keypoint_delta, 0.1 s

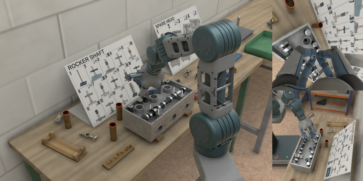R 29 719 1044, -17 88 44, 45 -33 83, 8, tips 0 -18 156, 10 0 152, 0 9 152, -22 0 157. Base. Camera 908, -1 57 82, 100 1 0

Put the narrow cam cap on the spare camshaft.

R530501477481494499466498488t500512494i489500494m500490494r525502486
